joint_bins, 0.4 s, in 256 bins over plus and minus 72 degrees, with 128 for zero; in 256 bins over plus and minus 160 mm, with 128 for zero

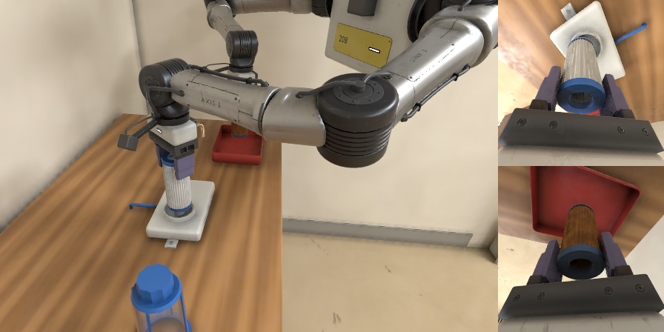R joints 79 51 -103 137 -110 81 -92, 332 -191 155, 0 0 -100, 0 -100 0, 53. L joints 73 24 -80 82 74 -90 78, 587 109 166, 0 0 -100, 37 -93 0, 53. Torso joints 388. Base. Camera 673 683 529, -34 -77 -54, -93 38 4

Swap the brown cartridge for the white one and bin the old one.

128 128 128 128 128 128 128 118 128 126 128 126 128 128 129 118 128 128 128 128
